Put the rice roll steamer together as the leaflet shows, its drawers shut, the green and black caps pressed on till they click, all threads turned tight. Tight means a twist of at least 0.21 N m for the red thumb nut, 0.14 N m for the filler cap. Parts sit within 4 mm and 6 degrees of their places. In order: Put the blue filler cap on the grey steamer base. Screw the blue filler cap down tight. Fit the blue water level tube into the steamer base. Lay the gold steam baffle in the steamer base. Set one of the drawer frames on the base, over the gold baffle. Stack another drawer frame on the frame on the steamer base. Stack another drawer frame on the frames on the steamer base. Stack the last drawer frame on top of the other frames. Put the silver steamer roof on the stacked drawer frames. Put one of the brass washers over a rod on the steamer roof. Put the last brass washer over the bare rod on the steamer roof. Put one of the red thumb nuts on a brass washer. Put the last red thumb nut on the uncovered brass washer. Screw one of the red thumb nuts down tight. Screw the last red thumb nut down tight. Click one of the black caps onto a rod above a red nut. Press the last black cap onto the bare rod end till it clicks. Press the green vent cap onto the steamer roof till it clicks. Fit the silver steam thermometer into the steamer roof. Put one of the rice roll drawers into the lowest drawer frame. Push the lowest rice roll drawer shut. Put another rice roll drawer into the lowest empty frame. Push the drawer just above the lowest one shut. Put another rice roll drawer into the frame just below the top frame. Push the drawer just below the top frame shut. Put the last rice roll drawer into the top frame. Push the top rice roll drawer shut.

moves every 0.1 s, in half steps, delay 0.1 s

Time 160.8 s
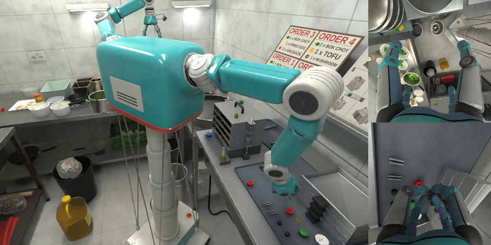C532 R594666380548586517586458471016t500486623i514500623m500515623r486500623e564551350 L447556599501600500576500435126t500573623i573500623m500427623r427500623e384531577

R503528456510516498500e429544451
R505540439514522496500e402566443
R507542443514520496500e403570454
R508538460510514498500e427564475
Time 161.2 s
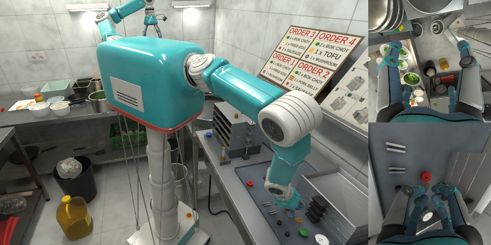C532 R595673370551584517581459457016t500486623i515500623m500515623r486500623e551559342 L448556599500600500576500435126t500573623i573500623m500427623r427500623e384531577

R511532481506508500500e460552492
R514526493e479542500
R510514498e489524501
Re497508500
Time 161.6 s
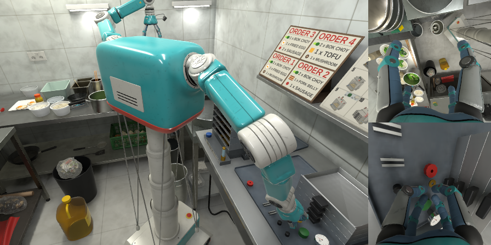C532 R598680365553583518578461452016t500486623i515500623m500515623r486500623e540571339 L448556599500600500576500435126t500573623i573500623m500427623r427500623e384531577

hold
R499498502
R502498501t500503500i496500500m500497500r503500500
R512494505t500502499i496500498m500496498r504500498
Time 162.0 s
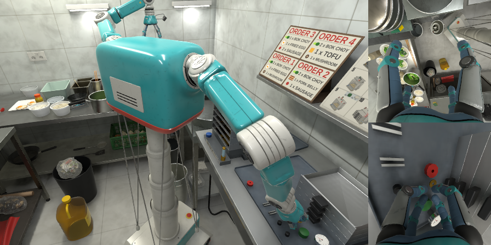C532 R598680365553583518578461452015t500486623i514500623m500514623r486500623e540572339 L447556599500600500576500435126t500573623i573500623m500427623r427500623e384531577

R521492510t500506498i491500496m500491496r509500496
R525498511t500501500i499500500m500499500r501500500e515510507
R525504511t500502499i496500499m500497499r503500499
R519510508t500500501i502500502m500502502r498500502
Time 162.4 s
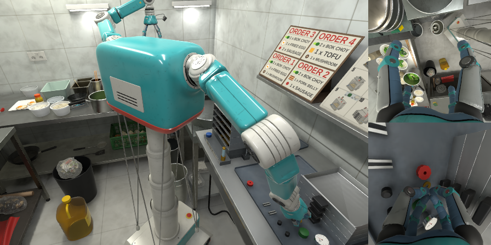C532 R602680367553583518578461452007t500490622i509500622m500510622r491500621e542572340 L448556599500600500576500435126t500573623i573500623m500427623r427500623e384531577

R515514504t500501500i499500500m500499500r501500500
R509514505t500500501i501500501m500500501r499500501
R506508502t500501499i497500499m500497499r502500499
R502504501t500500501i500500501m500500501r500500501
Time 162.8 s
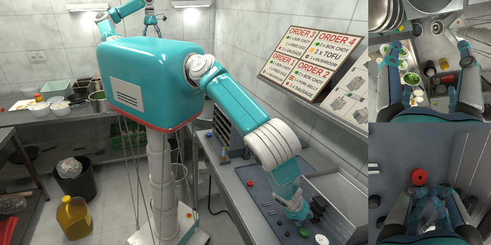C532 R605683369553583517578461452006t500490623i509500622m500510622r490500622e545576341 L448556599500600500576500435126t500573623i573500623m500427623r427500623e384531577

R500500500501500498500t500502499i497500499m500497499r503500499
Rt500505498i493500497m500493497r507500497
Rt500500501i501500501m500501501r499500501
Rt500499501i502500501m500502501
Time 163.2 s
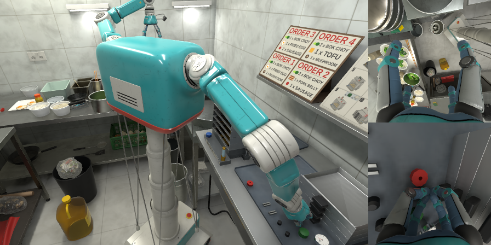C532 R606683369553583518578460451003t500492622i507500622m500508622r492500622e544577342 L447556599500600500576500435126t500573623i573500623m500427623r427500623e384531577

R500500500r498500501
R500504500
R500506500
R498504499
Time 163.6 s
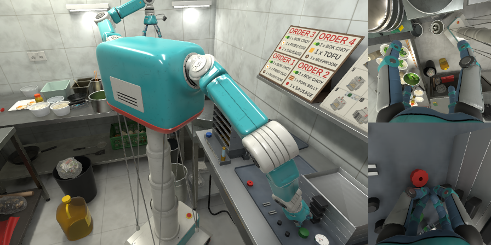C532 R606684369553583518578460451005t500491623i510500623m500510623r490500623e544578342 L447556599500600500576500435126t500573623i573500623m500427623r427500623e384531577

R498496499
Rt500498501
hold
R500498500
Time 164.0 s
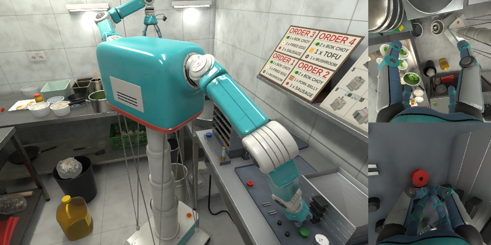C532 R606684369553583518578460451006t500491623i510500623m500510623r490500623e544577342 L448556599500600500576500435126t500573623i573500623m500427623r427500623e384531577

hold
hold
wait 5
R500500500
hold
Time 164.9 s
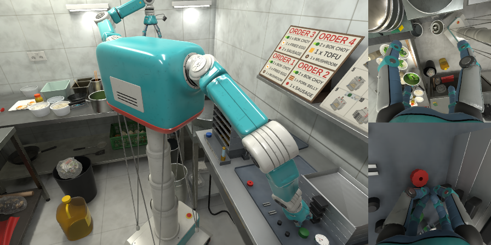C532 R606684369553583518578460451006t500491623i510500623m500510623r490500623e544578342 L447556599500600500576500435126t500573623i573500623m500427623r427500623e384531577

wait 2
R500500500
hold
R500502500t500498501
hold
R497500497
R493500496
R487502497t500497502
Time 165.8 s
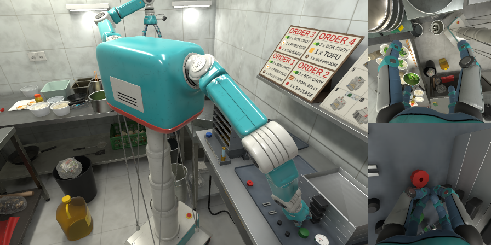C532 R605684369553583518578460451005t500491622i510500623m500510623r490500623e544578342 L447556599501600500576500435126t500573623i573500623m500427623r427500623e384531577

R485502496
R483500496t500496502
R481502494
R481500494t500498501
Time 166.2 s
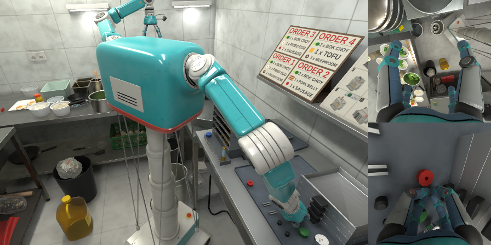C532 R603684368553583518578460451006t500491623i510500623m500510623r491500623e541578341 L447556599500600500576500435126t500573623i573500623m500427623r427500623e384531577

R481500494
R483500496
R485500496
Rt500497501
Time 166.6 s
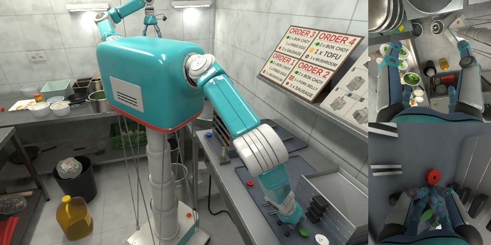C532 R599684367553583518578460451005t500491623i510500623m500510623r490500623e538578340 L447556599500600500576500435126t500573623i573500623m500427623r427500623e384531577

hold
R498500499
Rt500496501
R497496497
R490476497t500496502
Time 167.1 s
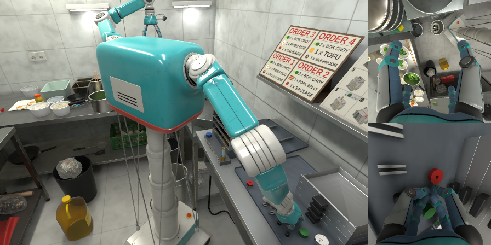C532 R598684367553583518578460451006t500491623i510500623m500510623r490500623e537578339 L447556599500600500576500435126t500573623i573500623m500427623r427500623e384531577

R484452494
R488434492t500501500
R495432496t500503499e490438487
R500456500
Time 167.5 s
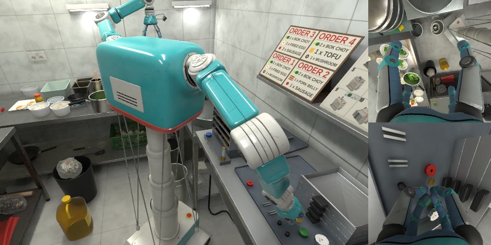C532 R595674365553583518578461452009t500488624i510500623m500510623r490500623e535569337 L447556599500600500576500435126t500573623i573500623m500427623r427500623e384531577

hold
hold
R500498500
Ri501500500
Rt500491503i511500504m500509503r488500504
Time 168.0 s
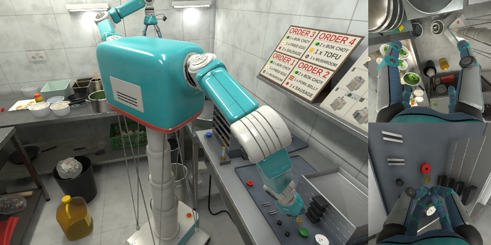C532 R595671366553583518578461452006t500490623i510500623m500510623r490500623e535565336 L447556599500600500576500435126t500573623i573500623m500427623r427500623e384531577

Rt500473506i539500506m500526506r459500506
Rt500452504i570500495m500542505r437500499
Rt500451498i568500487m500545500r432500486
Rt500465495i548500483m500534497r453500484
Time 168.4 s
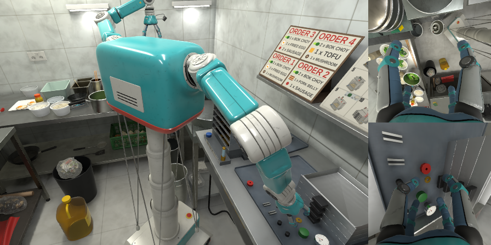C532 R595671366553583518578461452086t500447629i569500626m500546630r435500626e535565336 L447556599500600500576500435126t500573623i573500623m500427623r427500623e384531577

Rt500482495m500522495
Rt500492497i510500493m500516495r489500493
Rt500496498r490500492
R500498503497502500500t500502499i506500495m500502498
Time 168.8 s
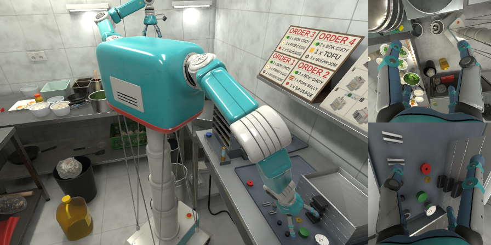C532 R595671366553583518578461452126t500428624i591500613m500570624r409500613e535565336 L447556599500600500576500435126t500573623i573500623m500427623r427500623e384531577

R499498520487504502500t500512500m500490499
R496500536478506508500t500513500r498500498
R495502525479506522500t500511499i502500498m500490499
R497504503487506534500t500507499m500490499
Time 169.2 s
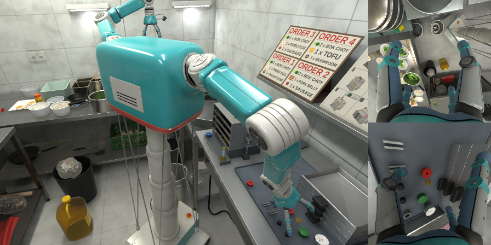C532 R594671371547588506579461454105t500441623i596500609m500560623r404500609e549560341 L447556599501600500576500435126t500573623i573500623m500427623r427500623e384531577

R501506490495504537500t500505500m500489500
R501506483498502540500t500504500m500488500
R501504483499502536500t500505500m500488498
R505502488499502526500t500507500m500488495
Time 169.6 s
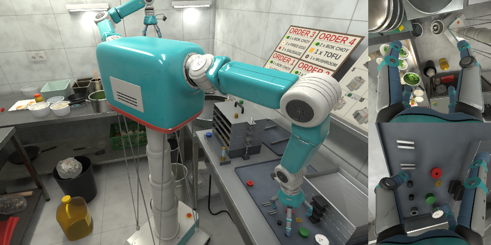C532 R594673368524597502586480453088t500447623i594500610m500548623r404500608e565553351 L447556599501600500576500435126t500573623i573500623m500427623r427500623e384531577

R504500493499500517500t500508500m500488492
R498502493500500513500t500508499m500487490
R495506493500500513500t500508497m500488492e520506520
R502504494498500512500t500508495m500489496e520502522
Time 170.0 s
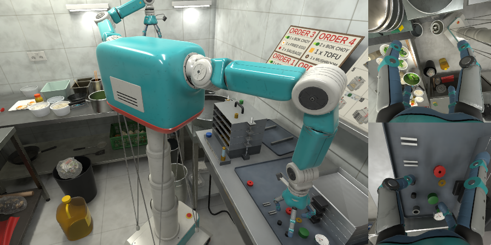C532 R594674366511599501587491452063t500456623i594500610m500532614r404500608e574550360 L447556599501600500576500435126t500573623i573500623m500427623r427500623e384531577

R508502496498500509500t500510492m500497499
R513504500499500507500t500512491m500496500e517506520 Le503502500
R513504500499500507500t500511493e514510514 Le500500500
R513506500499498507500t500508496e506514505
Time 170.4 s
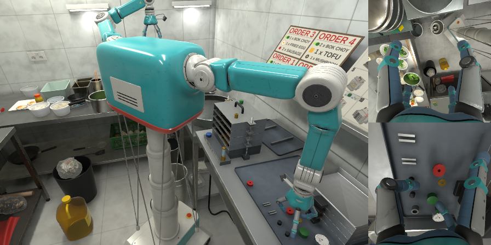C532 R596675366505600500588496452043t500469613i594500610m500525612r404500608e578551364 L448556599500600500576500435126t500573623i573500623m500427623r427500623e384532577

R511508499499498507500t500506499
R507520501t500495502i501500499m500496498r501500501
R506530502499500504500t500493502i502500498m500499500r499500500
R504522501t500502499
